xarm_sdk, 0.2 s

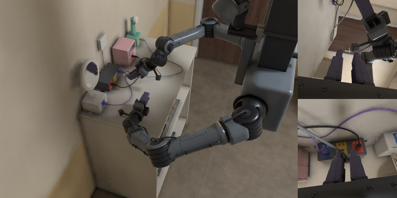R 668 -125 93, 72 10 -69, -14 99 0, 16. L 537 -6 91, -1 -100 -1, 0 -1 100, 22. Base. Camera 103 1122 1345, 24 -65 -73, -94 -34 -1
right.set_servo_cartesian([667.9, -124.7, 93.4, 179.6, 46.5, -172.4])
right.set_gripper_position(142)
left.set_servo_cartesian([537.0, -6.4, 91.1, 90.3, 0.0, -0.6])
left.set_gripper_position(200)
base.move(0.0, 0.0, 0.0)

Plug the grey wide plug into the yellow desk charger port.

right.set_servo_cartesian([690.8, -126.9, 96.4, 179.6, 46.5, -178.9])
right.set_gripper_position(4)
left.set_servo_cartesian([537.0, -6.3, 91.0, 90.4, 0.0, -0.7])
